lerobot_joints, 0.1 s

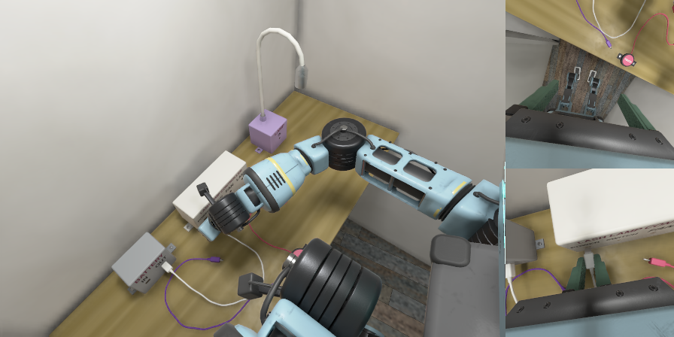R joints 110 28 -92 89 -125 76 77, 644 -148 876, 48 -9 -87, -20 -98 -1, 17. L joints 144 13 -83 112 120 -92 101, 323 -9 1103, 0 0 -100, 0 -100 0, 110. Torso joints 400. Base. Camera 344 60 1582, 32 -49 -81, -89 -44 -8
{"right_j1.pos": 109.9, "right_j2.pos": 28.0, "right_j3.pos": -92.0, "right_j4.pos": 88.6, "right_j5.pos": -124.9, "right_j6.pos": 76.2, "right_j7.pos": 77.5, "right_grip.pos": 15, "left_j1.pos": 144.4, "left_j2.pos": 12.9, "left_j3.pos": -82.8, "left_j4.pos": 111.9, "left_j5.pos": 119.5, "left_j6.pos": -91.8, "left_j7.pos": 101.3, "left_grip.pos": 100, "t1.pos": 400.3, "forward.pos": 0.0, "left.pos": 0.0, "turn_left.pos": 0.0}

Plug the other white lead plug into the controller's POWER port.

{"right_j1.pos": 109.7, "right_j2.pos": 27.5, "right_j3.pos": -92.0, "right_j4.pos": 86.8, "right_j5.pos": -124.8, "right_j6.pos": 75.4, "right_j7.pos": 76.5, "right_grip.pos": 0, "left_j1.pos": 144.4, "left_j2.pos": 12.9, "left_j3.pos": -82.8, "left_j4.pos": 111.9, "left_j5.pos": 119.5, "left_j6.pos": -91.8, "left_j7.pos": 101.2, "left_grip.pos": 100, "t1.pos": 400.3, "forward.pos": -0.1, "left.pos": 0.0, "turn_left.pos": 0.0}
